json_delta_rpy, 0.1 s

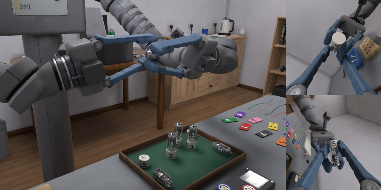R 626 163 266, 0 98 20, 7 -19 98, 24. L 671 154 257, 31 -94 11, -30 -21 -93, 20. Camera 1081 -72 346, -85 41 -34, 43 90 1

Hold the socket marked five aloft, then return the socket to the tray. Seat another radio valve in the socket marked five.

{"right": {"grip": 0.00}, "left": {"position": {"x": -1.9, "y": 1.1, "z": 0.5}, "rotation": {"roll": 0.2, "pitch": -0.3, "yaw": 0.2}, "grip": 0.00}}
